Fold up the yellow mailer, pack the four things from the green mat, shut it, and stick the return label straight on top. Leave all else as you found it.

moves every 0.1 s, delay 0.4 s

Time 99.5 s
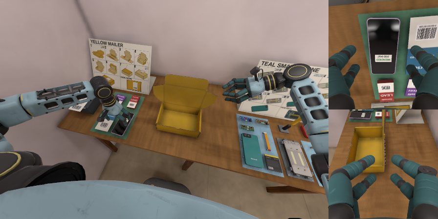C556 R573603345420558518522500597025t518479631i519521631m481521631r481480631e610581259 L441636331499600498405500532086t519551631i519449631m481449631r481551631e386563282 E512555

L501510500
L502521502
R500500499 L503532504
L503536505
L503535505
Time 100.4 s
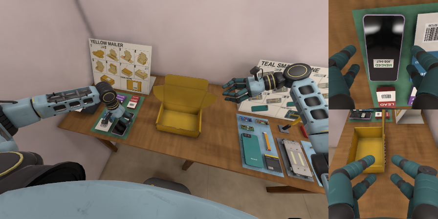C556 R573602345420558518522500597025t518479631i519521631m481521631r481480631e610581259 L441644332499600497405500532086t519551631i519449631m481449631r481551631e388567284 E512555

hold
hold
Lt500494500i500505500m500505500r500495500
hold
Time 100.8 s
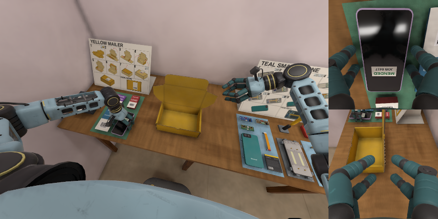C556 R573602345420558518522500597025t518479631i519521631m481521631r481480631e610581259 L442653333499600497405500532086t519551631i519449631m481449631r481551631e390571286 E512555

Li500505500m500505500r500495500
R500499499 Lt500494500i500505500m500505500r500495500
Lt500494500i500505500m500505500r500495500
Li500505500m500505500r500495500
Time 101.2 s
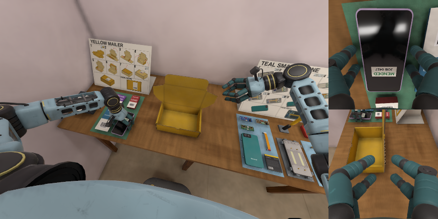C556 R573602345420558518522500597025t518479631i519521631m481521631r481480631e610581259 L442653333499600498405500532082t519548631i519450631m481451631r481549631e390571285 E512555

Lt500501500i500505500m500505500r500495500
Lt500499500i500501500m500501500r500499500
Lt500493500i500509500m500509500r500491500
Lt500486499i500517499m500517499r500482499
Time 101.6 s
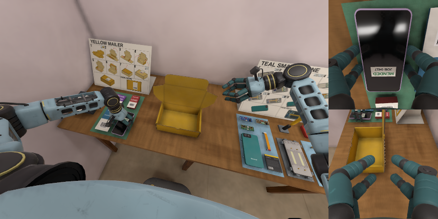C556 R573602345420558518522500597025t518479631i519521631m481521631r481480631e610581259 L442653333499600498405499532070t519542631i519456631m481456631r481544631e390571285 E512555

Lt500483498i500524497m500524497r500475497
hold
L501497499m500524497r500478497
L500487497r500478497
L500473496i500524497
L499456493
L500445492500499500500
L502443491500494500500
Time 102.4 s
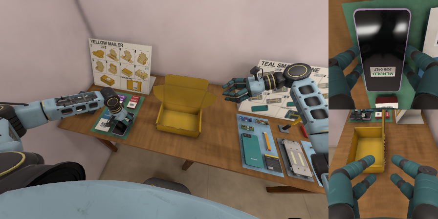C556 R573602345420558518522500597025t518479631i519521631m481521631r481480631e610581259 L442653333499600498405500532066t519540631i519458631m481458631r481541631e390571285 E512555

L507448492500487500500e495484498
L511461494499481500500e499489503
L514474496499477500500
L515486497499476500500
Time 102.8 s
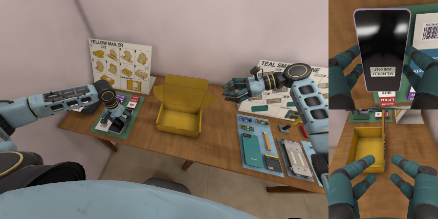C556 R573602345420558518522500597025t518479631i519521631m481521631r481480631e610581259 L442639331499600499405499531066t519540631i519458631m481458631r481541631e387566283 E512555

L515492498500476500500
L515496498500476500500
L515498499500476500500
L515499499500476500500
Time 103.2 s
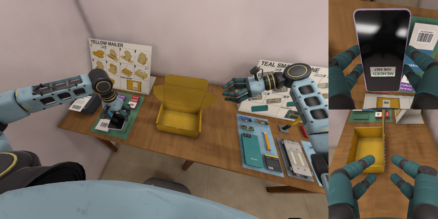C556 R573602345420558518522500597025t518479631i519521631m481521631r481480631e610581259 L445627330499600498401499510066t519540631i519458631m481458631r481541631e386562283 E512555

L516499499500476499500
L516499499500475499500
L517499499500475500500
L518499499500476500500
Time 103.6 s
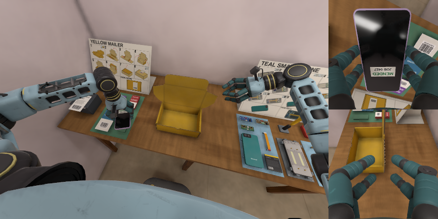C556 R573602345420558518522500597025t518479631i519521631m481521631r481480631e610581259 L450626330500600498401499483066t519540631i519458631m481458631r481541631e388563286 E512555

L520499499500476500500
L523499499500476499500
L526499500500476500500
L531499501500476500500
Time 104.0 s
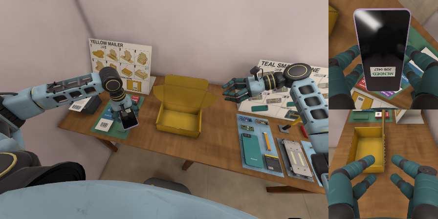C556 R573602345420558518522500597025t518479631i519521631m481521631r481480631e610581259 L455626330500600498410499456066t519540631i519458631m481458631r481541631e391565289 E512555

L537499502501476500500
L547499503501477500500
L557499504501478499500e546514529
L565498505500480499500e555513530
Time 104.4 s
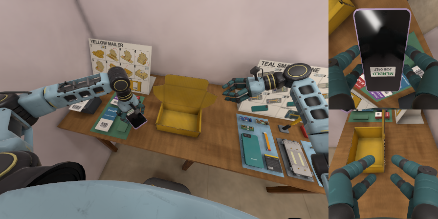C556 R573602345420558518522500597025t518479631i519521631m481521631r481480631e610581259 L462626330501600498424499436066t519540631i519458631m481458631r481541631e395568293 E512555

L569498506500482499500e560511528
L570498506500483500500e564509524
L570499506501484500500e566507520
L569501506501484499500e567504515
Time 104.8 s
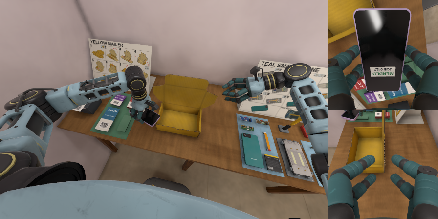C556 R573602345421558518522500597025t518479631i519521631m481521631r481480631e610581259 L479626331501600498446499416066t519540631i519458631m481458631r481541631e406573300 E512555

L566505506502484499500
L554520505501487499500
L539535504501491499500
L522548503501495499500
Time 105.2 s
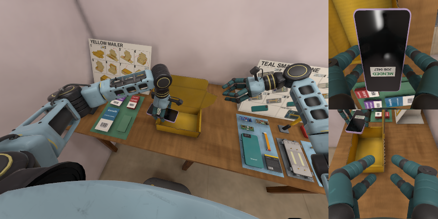C556 R573602345420558518522500597025t518479631i519521631m481521631r481480631e609581259 L502626334501600498464498407066t519540631i519458631m481458631r481541631e426577309 E512555

L509553502
L502548502
L499541501
L498530500
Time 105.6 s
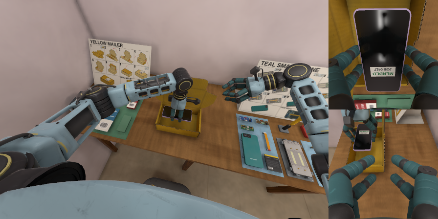C556 R572602345420558518522500597025t518479631i519521631m481521631r481480631e609581259 L519633336501600498478498403066t519540631i519458631m481458631r481541631e444579311 E512555

L498522500
L498513499
hold
hold
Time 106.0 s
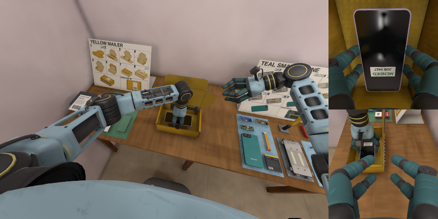C556 R573602345420558518522500597025t518479631i519521631m481521631r481480631e609581259 L521649336501600498479499402066t519540631i519458631m481458631r481541631e450584307 E512555

hold
hold
hold
L498500500
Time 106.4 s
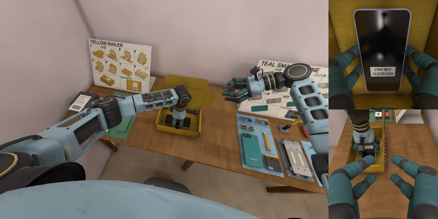C556 R573602345420558518522500597025t518479631i519521631m481521631r481480631e609581259 L521653336502600499479499402066t519540631i519458631m481458631r481541631e450586306 E512555

L497500500
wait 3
Lt500489499i500518498m500518498r500483498
Lt500496500i500506500m500506500r500494500
Lt500501500i500499500m500499500r500501500
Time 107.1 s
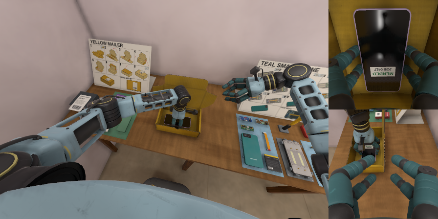C556 R572602345420558518522500597025t518479631i519521631m481521631r481480631e609581259 L520654337502600499479500402066t519540631i519458631m481458631r481541631e450587306 E512555

L499500499t500503500i500497500m500497500r500503500
Lt500505500i500495500m500495500r500505500
Lt500506500i500495500m500494500r500506500
Li500497500m500494500r500504500
Lt500502500i500499500m500495500r500502500
L499498499i500501500m500496500
L499487499
L499472498m500499500e496489507
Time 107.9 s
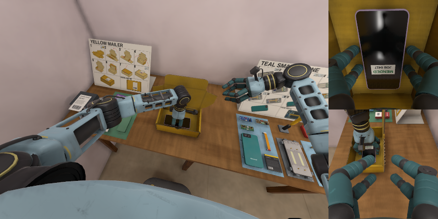C556 R573602345420558518522500597025t518479631i519521631m481521631r481480631e609581259 L520654337502600499479500402076t519545631i519453631m481455631r481546631e450587306 E512555

L498454498m500502500e493483510
L496443497m500503500e492479512
L489439496500505500500
L479443495500511501500
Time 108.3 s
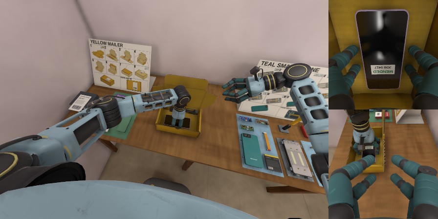C556 R573602345420558518522500597025t518479631i519521631m481521631r481480631e609581259 L520653337502600499479499402079t519548631i519452631m481450631r481547631e450586306 E512555

L468459495500517501500
L460476495500521501500
L456490495499524501500
L454496496499525501500
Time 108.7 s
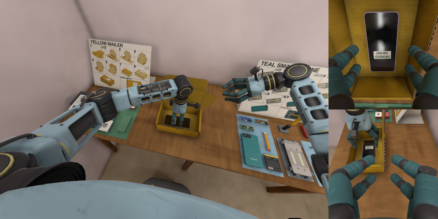C556 R573603345420558518522500597025t518479631i519521631m481521631r481480631e609581259 L519637336503600500478500402079t519548631i519453631m481452631r481547631e446581310 E512555

L454499496499526501500
L454500496500525501500
L454500495500526501500
L454500495500525501500
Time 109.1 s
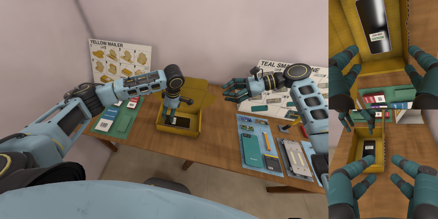C556 R573603345420558518522500597025t518479631i519521631m481521631r481480631e609581259 L508626335502600500458501409079t519548631i519453631m481452631r481547631e434577311 E512555

L453500495500526501500
L453500495500525501500
L453500495500525501500e463486483
L453500496500525501500
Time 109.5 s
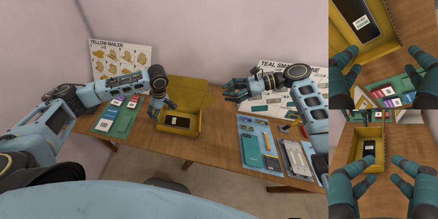C556 R573603345420558518522500597025t518479631i519521631m481521631r481480631e609581259 L494626334501600500434501425079t519548631i519453631m481452631r481547631e421575308 E512555

L450500497500525501500
L447500499499525501500
L441501501500525501500
L437502503500525501500
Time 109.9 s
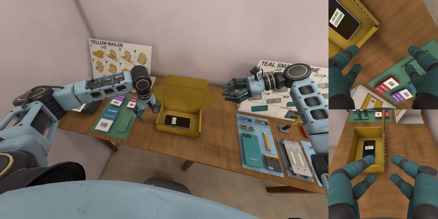C556 R573602345420558518522500597025t518479631i519521631m481521631r481480631e610581259 L479626332501600500415501447079t519548631i519453631m481452631r481547631e408572302 E512555

L433503506500524500500
L430504508500522500500
L428505509500521501500
L428505510500521501500
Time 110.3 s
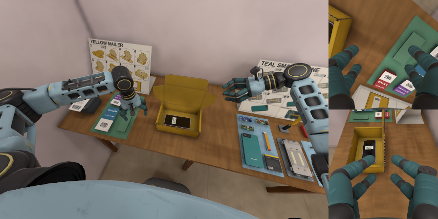C556 R573602345420558518522500597025t518479631i519521631m481521631r481480631e610581259 L462626332500600500404500474079t519548631i519453631m481452631r481547631e395567294 E512555

L431507510500520501500
L437511509500518501500
L455519506501513501500
L475525502
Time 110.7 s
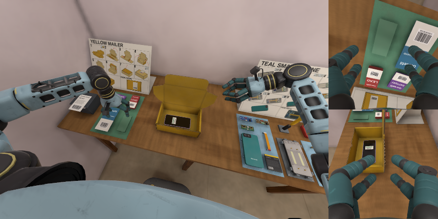C556 R573602345420558518522500597025t518479631i519521631m481521631r481480631e610581259 L443627334501600500400501497079t519548631i519453631m481452631r481547631e385560282 E512555

L490521500
L498512499500501501500
hold
hold
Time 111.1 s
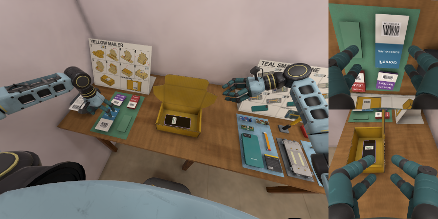C556 R573602345420558518522500597025t518479631i519521631m481521631r481480631e610581259 L419631338501600500402501520079t519548631i519453631m481452631r481547631e381556274 E512555

L500499499
hold
hold
hold
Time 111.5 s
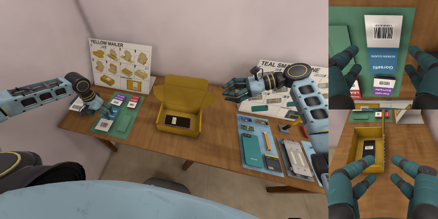C556 R573602345420558518522500597025t518479631i519521631m481521631r481480631e610581259 L416637338500600500403500523079t519548631i519453631m481452631r481547631e381557275 E512555

L501499499
L502499499
hold
L501499499
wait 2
L502508505t500508500i500492500m500493500r500508500
L503518510
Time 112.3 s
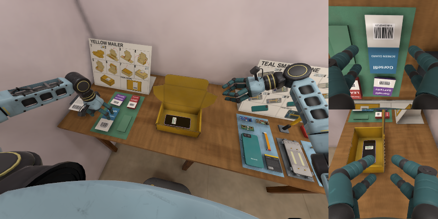C556 R573602345420558518522500597025t518479631i519521631m481521631r481480631e610581259 L417636338500600500403500523079t519548631i519453631m481452631r481547631e381557275 E512555

L504530511m500493500
L503536508
L502537503
L500533499e507510509
L500522497
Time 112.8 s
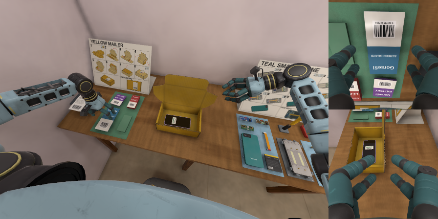C556 R573602345420558518522500597025t518479631i519521631m481521631r481480631e610581259 L417639340500600500403500523089t519553631i519448631m481448631r481552631e382559277 E512555

hold
hold
hold
hold
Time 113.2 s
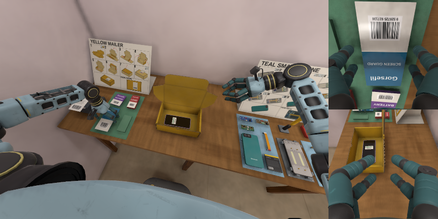C556 R573602345421558518522500597025t518479631i519521631m481521631r481480631e610581259 L418652342500600499403500523094t519555631i519445631m481445631r481555631e385564280 E512555

Lt500494501i500505500m500505500r500496500
hold
Lt500494500r500496500
Lt500496500i500505500m500505500r500496500
Lt500496500i500505500m500505500r500496500
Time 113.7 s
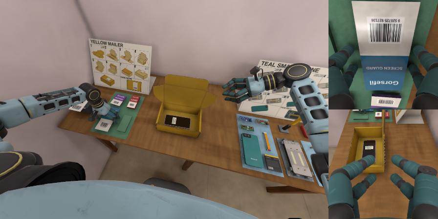C556 R573602345420558518522500597025t518479631i519521631m481521631r481480631e610581259 L418653342500600500403500523094t519555631i519445631m481445631r481555631e385564281 E512555

Lt500495500i500505500r500496500
Li500505500m500505500r500496500
Lt500501500i500500499m500505500r500496500
Li500499500m500499500r500496500
